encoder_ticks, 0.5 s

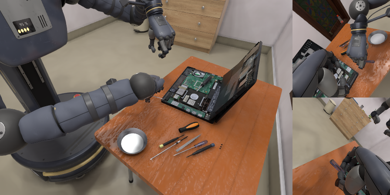R joints 56 8 -67 75 92 -60 -59, 483 144 571, 1 26 -97, -29 93 25, 1, tips 18 34 106, 19 56 108, 6 44 67, -10 41 60, -21 41 54. L joints 37 54 -23 128 64 -87 19, 464 221 708, 0 0 -100, -86 50 0, 16, tips 17 -25 106, 17 -69 107, 6 -43 74, -10 -40 66, -21 -39 60. Torso joints 392. Camera 690 -290 1003, -34 65 -68, 87 49 3
2689,2142,1281,2904,3096,1366,1379,1,18,34,106,19,56,108,6,44,67,-10,41,60,-21,41,54,2468,2658,1791,3503,2775,1053,2265,16,17,-25,106,17,-69,107,6,-43,74,-10,-40,66,-21,-39,60,392

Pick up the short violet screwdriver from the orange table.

2618,2183,1341,2941,3149,1446,1626,0,18,35,106,19,54,106,6,44,67,-10,41,60,-21,40,54,2490,2610,1743,3526,2725,1027,2314,16,17,-25,106,17,-69,107,6,-44,74,-10,-40,67,-21,-39,60,391
